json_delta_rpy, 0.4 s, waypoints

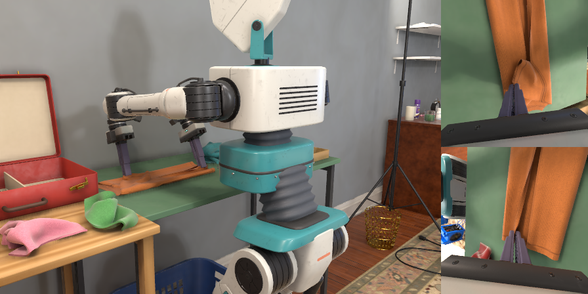R 484 -113 29, -44 -1 -90, 90 1 -44, 5. L 559 184 37, -28 0 -96, -96 -1 28, 3. Base. Camera -694 853 421, 73 -66 -20, -67 -74 0

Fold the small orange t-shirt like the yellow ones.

{"right": {"position": {"x": -9.7, "y": 0.2, "z": -1.0}, "rotation": {"roll": 0.0, "pitch": 0.0, "yaw": 0.1}, "grip": 0.06}, "left": {"position": {"x": 0.3, "y": 0.4, "z": -3.1}, "rotation": {"roll": 0.2, "pitch": -0.8, "yaw": 0.0}, "grip": 0.06}, "base": {"forward": 0.3, "left": 0.0, "turn_left": 0.0}}
